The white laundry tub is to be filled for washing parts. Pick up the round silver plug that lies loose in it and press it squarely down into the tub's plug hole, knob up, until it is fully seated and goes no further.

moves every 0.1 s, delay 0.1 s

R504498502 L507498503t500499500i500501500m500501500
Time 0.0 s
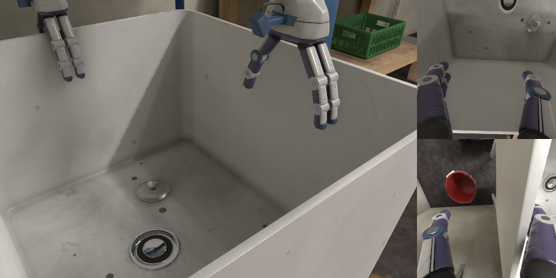C533 R427563418498600502560502420126t500425646i512574647m488574647e468456475 L525560371498600498439500579126t500575645i512426647m488426647e577435384

R507497499497499498500 L506498505500502499500t500488500i500512500m500512500
R508495500495499496500 L498499503497505500500
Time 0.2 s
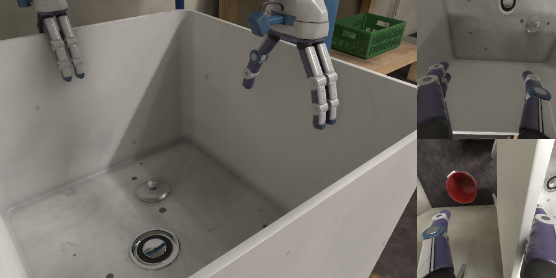C533 R428563417499600500560501420126t500425646i512574647m488574647e468456475 L526560372498600498440500580126t500572646i512429647m488429647e578436384

R508493501493500494500 L491500501494509501500t500489500i500511500m500511500
R509493501493501493500 L487502502492512502500t500493499i500510499m500510499
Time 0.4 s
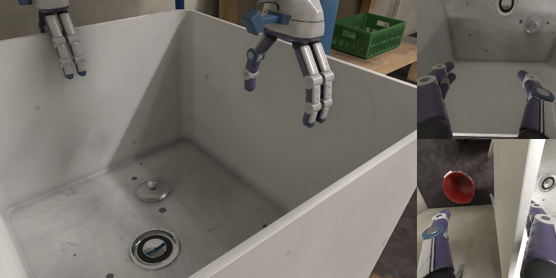C533 R429562417503600496560495420126t500425646i512574647m488574647e468454475 L523560371497600494444503583108t500563646i512438647m488438647e572433385

R510492501493502492500 L486504504492515502500t500494500i500511500m500511500
R512490501493503490500 L487505505493516501500t500494500i500511500m500511500
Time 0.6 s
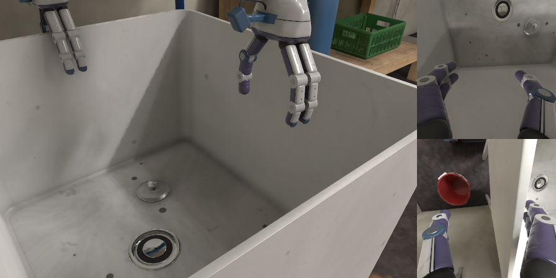C533 R430561417508599491558488420126t500425646i512574647m488574647e467452476 L518561371495599489453508588098t500560646i512444647m488444647e565432387

R512487502493504489500 L488507506494517500500t500494500i500512500m500512500
R511484502493504488500 L488509508495518500500t500493500i500512500m500512500
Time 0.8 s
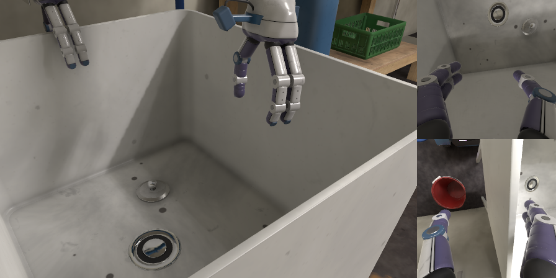C533 R432559417515598486555481419126t500425646i512574647m488574647e466450477 L515562371494599485464512593089t500556646i512450647m488450647e557431389

R509481505493505488500 L489510509496519500500t500492500i500512500m500512500
R506477508492505488500 L491510509496519499500t500492500i500512500m500512500
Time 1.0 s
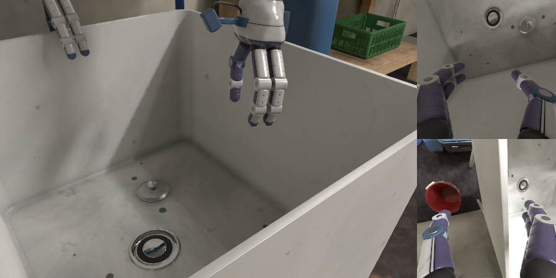C533 R433556417522596481550472418126t500425646i512574647m488574647e465447479 L511564372492598483477515596077t500552646i512458647m488458647e550431390

R501474515493505489500 L493510509496518498500t500491500i500512500m500512500
R495471524495505491500 L493510510496518498500t500491500i500505500m500505500
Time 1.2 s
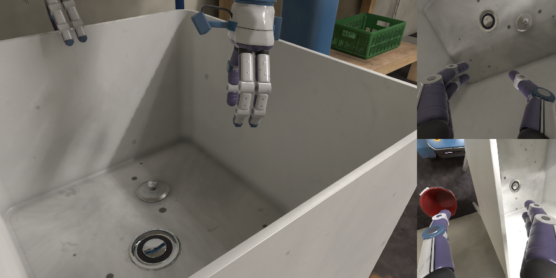C533 R433551419528593475544465418126t500425646i512574647m488574647e463443482 L509566373491598482490517598066t500547646i512464647m488464647e545432392

R489475534500505496500 L493510511496519497500t500491500i500505500m500505500
R487483540504503501500 L493510510496519497500t500489500i500503500m500503500
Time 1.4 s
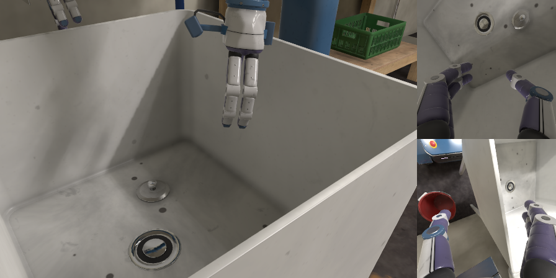C533 R431545426531591473540462416126t500425646i512574647m488574647e460437486 L506568374490598480504520598058t500542646i512467647m488467647e539432394

R488494540507500506500 L493511510496518497500t500496500i500501500m500501500
R489502538509498510500 L493510509495518498500t500492499i500508499m500508499
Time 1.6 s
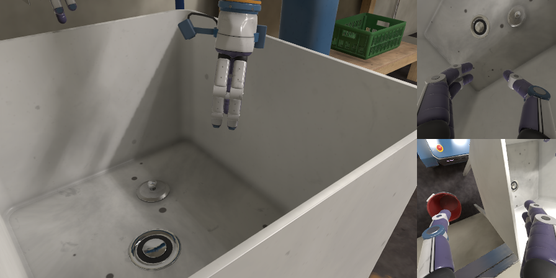C533 R427544434527593477540467415126t500425646i512574647m488574647e460433490 L504569376490597479517523596050t500536646i512469647m488469647e534434396

R491508534509496511500 L492510509495519497500t500495500i500501500m500501500
R493511528509495512500 L491509509495519497500t500490498i500507499m500507499
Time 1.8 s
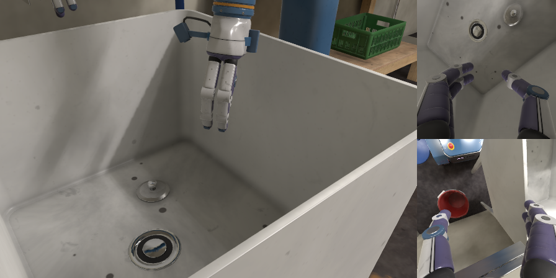C533 R425545441521596483544475414126t500425646i512574647m488574647e460430491 L502571377489597477530525592044t500533645i512472646m488472646e530435399

R496514523508494511500 L489509509495518498500t500482495i500511497m500511497
R498516519507494511500 L488509510496518498500t500500501i500498500m500498500
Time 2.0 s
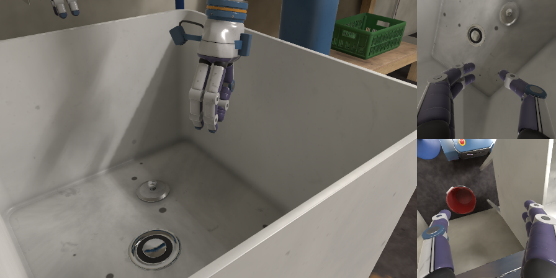C533 R423548446513598489549484415126t500425646i512574647m488574647e461430491 L498573378488596475542528586034t500526644i512475646m488475646e525436402

R500515516506494509500 L488509509496517498500t500505502
R501514515506493508500 L488508509497516499500
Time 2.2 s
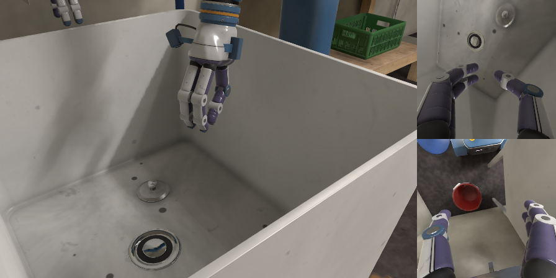C533 R422552449507600494554491416126t500425646i512574647m488574647e462430489 L495574379486596474553529580036t500527645i512474646m488474646e521438404

R501511516505494507500 L490507509498513500500
R501508517504494506500 L492506507498511500500
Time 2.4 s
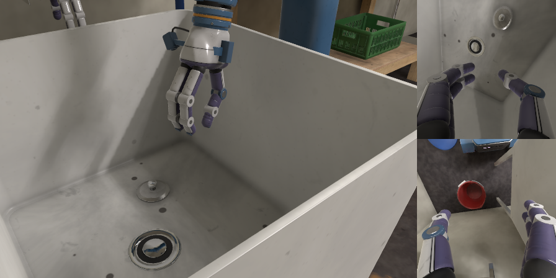C533 R422555452503600498558496418126t500425646i512574647m488574647e463431488 L492576380484595475561530574043t500531646i512471646m488471646e518440406

R501504513503496504500 L495505506499507500500
R502501507
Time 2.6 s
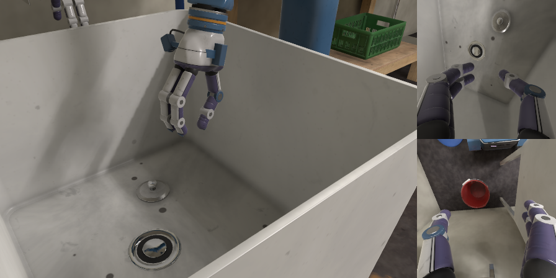C533 R421556455499600500560500420126t500425646i512574647m488574647e463431488 L490577381483595475565530570043t500531646i512470646m488470646e517441407

hold
hold
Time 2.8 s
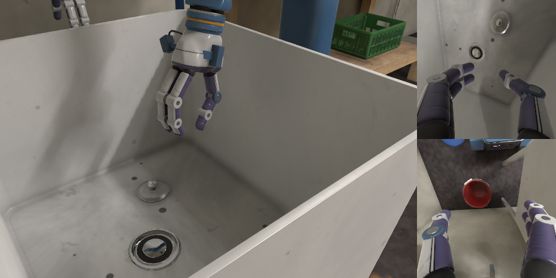C533 R421556456499600500560501420126t500425646i512574647m488574647e463431488 L490577381483595475565530569043t500531646i512470646m488470646e517441407

hold
hold
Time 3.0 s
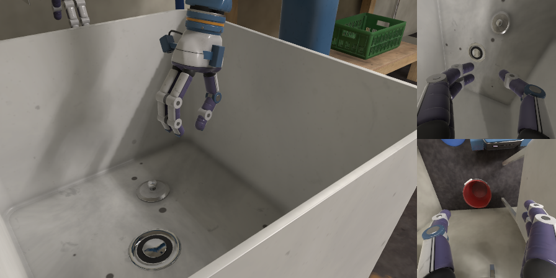C533 R421556456499600500560501420126t500425646i512574647m488574647e463431488 L490577381483595475565530570043t500531646i512470646m488470646e517441407

L504500503
R504498501 L504499503
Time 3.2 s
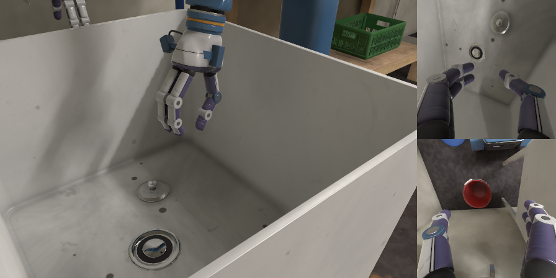C533 R421556456499600500560501420126t500425646i512574647m488574647e463431488 L490577381483595475565530570043t500531646i512470646m488470646e517441407

hold
hold
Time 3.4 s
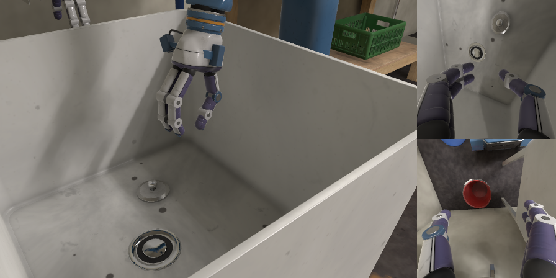C533 R422556456499600500560501420126t500425646i512574647m488574647e464431488 L490577381483595475565530570043t500531646i512470646m488470646e517440407

hold
L502501503
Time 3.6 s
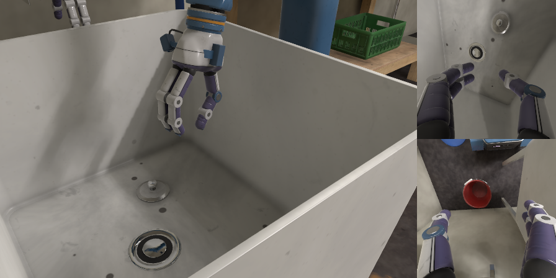C533 R422556456499600500560501420126t500425646i512574647m488574647e464431488 L490577381483595475565530570043t500531646i512470646m488470646e517440407

L495503506502502500500
L484506511505506500500
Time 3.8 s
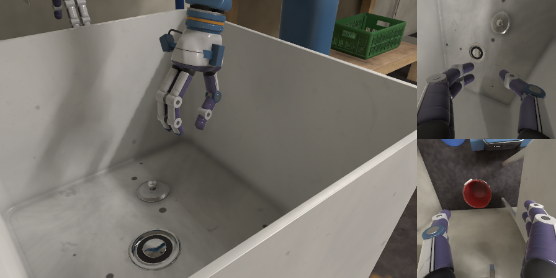C533 R422556456499600500560501420126t500425646i512574647m488574647e464431488 L489577381483596476566529569043t500531646i512470646m488470646e516441407

L473509518509510498500
L463507516512513496500
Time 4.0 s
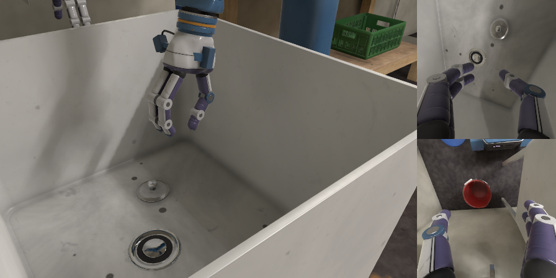C533 R422556456499600500560501420126t500425646i512574647m488574647e464431488 L483579383483597483571524566043t500531646i512470646m488470646e514443410

L464505514512513494500
L475504513510513491500
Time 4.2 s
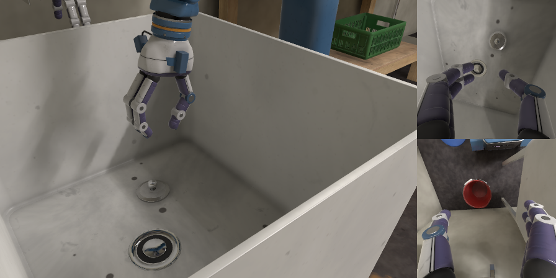C533 R421556456499600500560501420126t500425646i512574647m488574647e464431488 L475580386486599493578516561044t500531646i512470646m488470646e511446412

L480500509507512489500
L487497506503509490500
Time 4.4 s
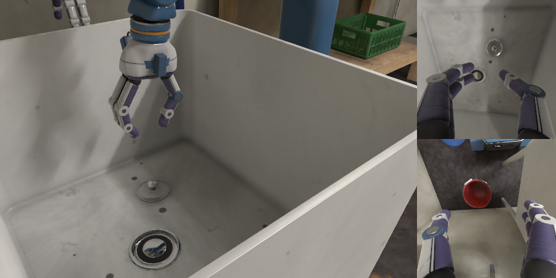C533 R422556456499600500560501420126t500425646i512574647m488574647e464431488 L470581388494600499584506555044t500531646i512470646m488470646e508449414

L493497503501505493500
L498498503
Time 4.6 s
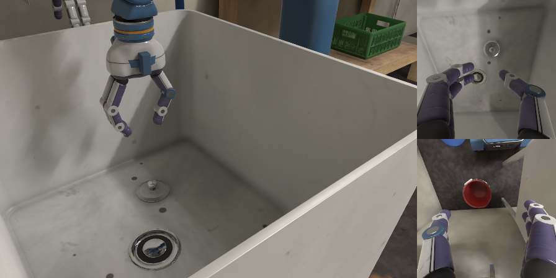C533 R422556456499600500560501420126t500425646i512574647m488574647e464431488 L468580388499600500586501551044t500531646i512470646m488470646e506451416

R503499500
hold
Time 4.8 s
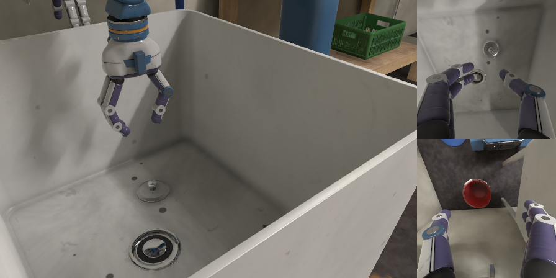C533 R422556456499600500560501420126t500425646i512574647m488574647e464431488 L468580389500600500586500551044t500531646i512470646m488470646e506451416

hold
L501499501
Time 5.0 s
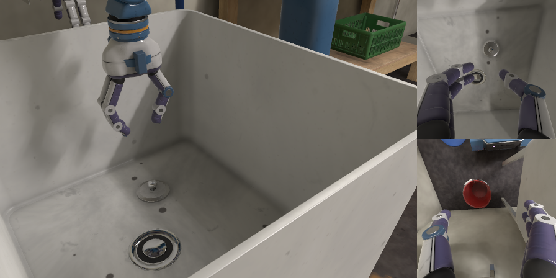C533 R422556456499600500560501420126t500425646i512574647m488574647e464431488 L468580389500600500586500551044t500531646i512470646m488470646e506451416

R503502501e489518498 L501502501e498521495
R503508500e489525498 L501508501e498528496
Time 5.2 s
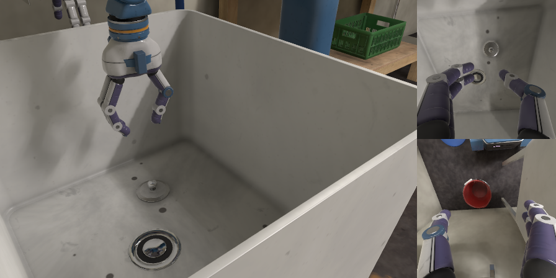C533 R422556456499600500560501420126t500425646i512574647m488574647e464431488 L468580388500600500586500551044t500531646i512470646m488470646e506452416

R503517500e489533498 L501516501e498536496
R502523500e488539498 L501523501e498542496
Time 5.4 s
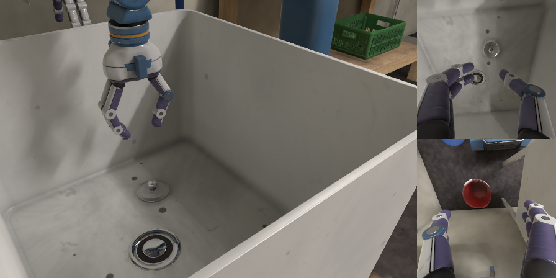C533 R422560456499600500560501420126t500425646i512574647m488574647e464435488 L468584388500600500586500551044t500531646i512470646m488470646e506455416

R502528501e486542498 L501528502e497546495
R502527501e487542498 L501528502e497546495
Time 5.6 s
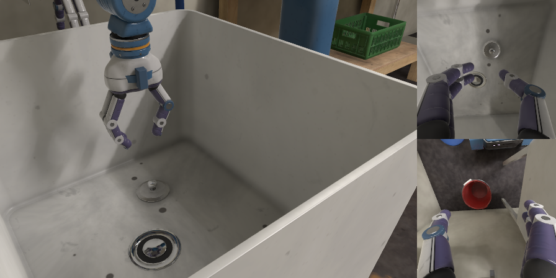C533 R422566456499600501560501420126t500425646i512574647m488574647e463440488 L468590389500600500586500551044t500531646i512470646m488470646e506461416

R502524500e488540498 L501524501e498543496
R502522500e489539498 L502523501e498542496
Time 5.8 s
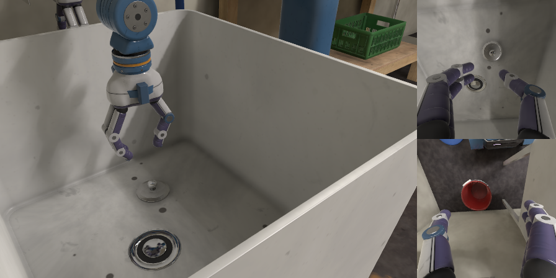C533 R422571456499600501560501420126t500425646i512574647m488574647e463445488 L468595388500600500586500551044t500531646i512470646m488470646e506466415

R503522500e489538498 L502522502e498541496
R503521500e489536498 L501521502e498539496
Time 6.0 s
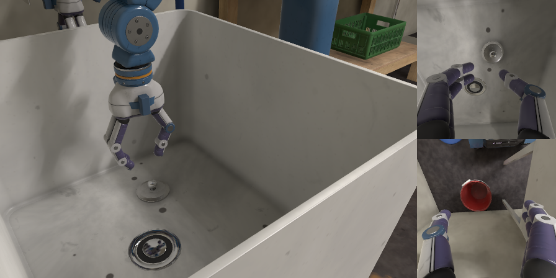C533 R422576456499600501560501420126t500425646i512574647m488574647e463450488 L468600388500600500586500551044t500531646i512470646m488470646e506471415

R502519500e490535498 L501519502e498537497
R502515501e492532500 L501514501e499534497
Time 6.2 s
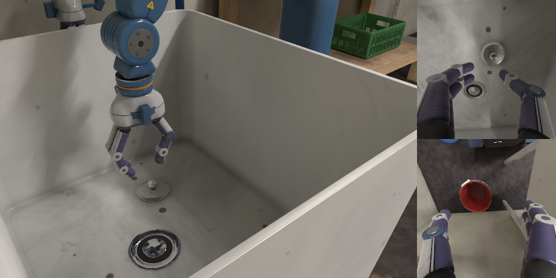C533 R422580456499600500560501420126t500425646i512574647m488574647e463455488 L468604389500600500586500551044t500531646i512470646m488470646e506476415

L501507501
hold
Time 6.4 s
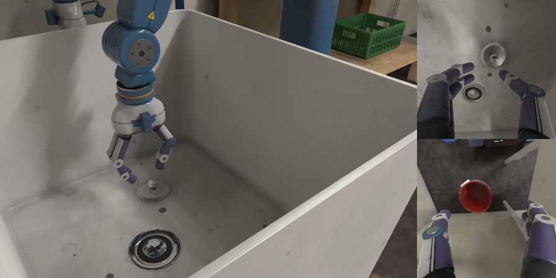C533 R422582456499600500560501420126t500425646i512574647m488574647e464457488 L468607388500600500586500551044t500531646i512470646m488470646e506478416

hold
hold
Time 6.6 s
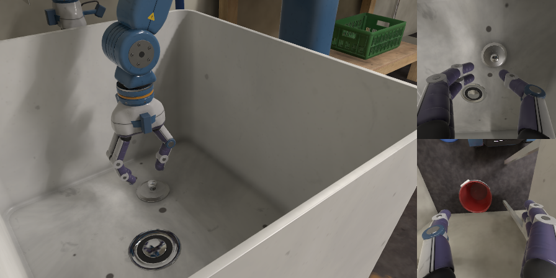C533 R422582456499600500560501420126t500425646i512574647m488574647e463457488 L468606388500600500586500551044t500531646i512470646m488470646e506478416

hold
L505502509t500495499i500503500m500503500
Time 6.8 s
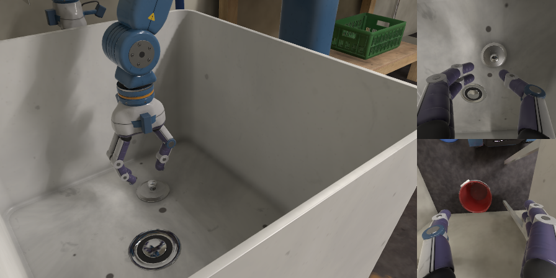C533 R422582456499600500560501420126t500425646i512574647m488574647e463457488 L468606388500600500586500551044t500531646i512470646m488470646e506478416

L509505515i500502500m500502500
L508512516t500487496i500509498m500509498
